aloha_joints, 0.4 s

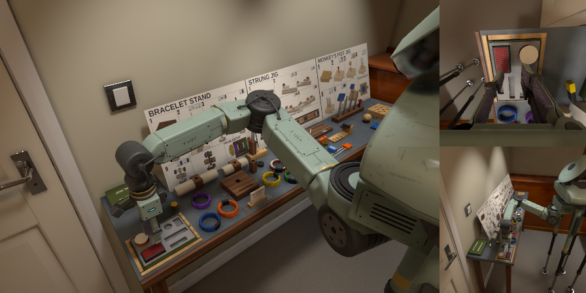R joints 28 107 -89 106 -74 87 4, 653 218 883, 0 0 -100, 96 -27 0, 33. Torso joints 617. Base. Camera 162 450 1474, 58 -61 -54, -74 -66 -5
[0.481, 1.862, -1.545, 1.858, -1.287, 1.512, 0.072, 0.28, 0.617, 0.000, 0.000, 0.000]

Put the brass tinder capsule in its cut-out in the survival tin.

[0.643, 1.853, -1.552, 1.795, -1.295, 1.526, -0.009, 0.28, 0.617, 0.000, 0.000, 0.000]
